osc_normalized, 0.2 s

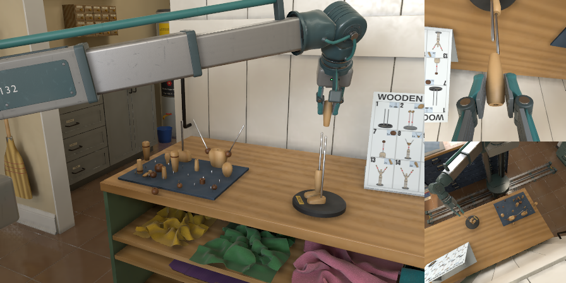R 692 -562 276, 51 16 -85, -28 96 1, 21. Base. Camera -228 -732 474, 84 45 -30, 47 -88 -2

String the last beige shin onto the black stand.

[-0.002, 0.002, -0.056, 0.001, 0.002, 0.005, 1.00, 0.000, 0.000, 0.000]
